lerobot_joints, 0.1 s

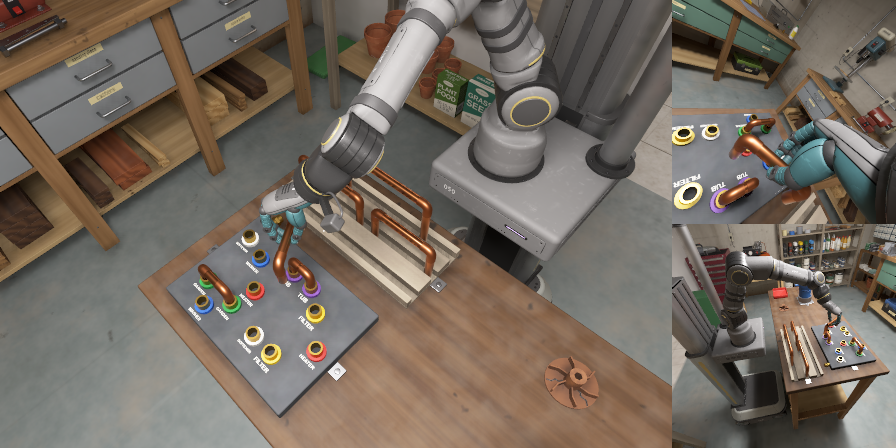R joints -129 -24 -125 101 -62 54 92, 537 -108 159, 8 6 -99, 53 -85 0, 10, tips 13 27 105, 18 49 105, 4 49 105. Torso joints 535. Base. Camera 748 269 768, -37 -45 -81, -71 70 -6
{"j1.pos": -129.1, "j2.pos": -24.2, "j3.pos": -124.8, "j4.pos": 100.7, "j5.pos": -62.3, "j6.pos": 54.1, "j7.pos": 91.5, "grip.pos": 12, "thumb_x.pos": 13.4, "thumb_y.pos": 27.1, "thumb_z.pos": 104.8, "index_x.pos": 18.3, "index_y.pos": 49.4, "index_z.pos": 105.5, "middle_x.pos": 3.7, "middle_y.pos": 49.1, "middle_z.pos": 104.9, "t1.pos": 534.6, "forward.pos": 0.0, "left.pos": 0.0, "turn_left.pos": 0.0}

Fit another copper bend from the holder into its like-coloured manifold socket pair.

{"j1.pos": -140.6, "j2.pos": -35.7, "j3.pos": -124.2, "j4.pos": 88.2, "j5.pos": -69.7, "j6.pos": 70.8, "j7.pos": 104.5, "grip.pos": 0, "thumb_x.pos": 14.4, "thumb_y.pos": 46.0, "thumb_z.pos": 98.1, "index_x.pos": 17.3, "index_y.pos": 39.0, "index_z.pos": 101.7, "middle_x.pos": 4.0, "middle_y.pos": 41.5, "middle_z.pos": 101.1, "t1.pos": 534.2, "forward.pos": 0.1, "left.pos": 0.0, "turn_left.pos": 0.0}
